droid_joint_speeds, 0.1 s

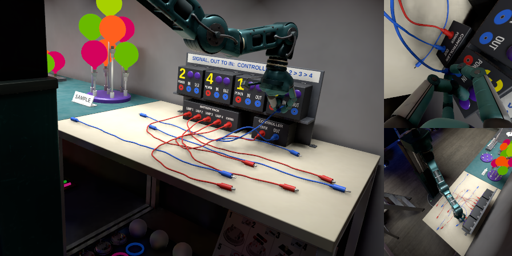R joints 25 51 50 -3 -107 -24, 648 -230 131, 54 -1 -84, 84 -3 54, 21, tips 0 30 107, 12 7 150, -11 6 150. Torso joints 684. Base. Camera -373 -567 367, 80 52 -29, 56 -82 8

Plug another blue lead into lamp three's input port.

[-0.01, 0.13, -0.27, 0.00, 0.14, 0.02, 0.86, 0.000, 0.000, 0.000, 0.000, 0.000, 0.000, 0.000, 0.000, 0.000, 0.000, 0.000, 0.000, 0.00]
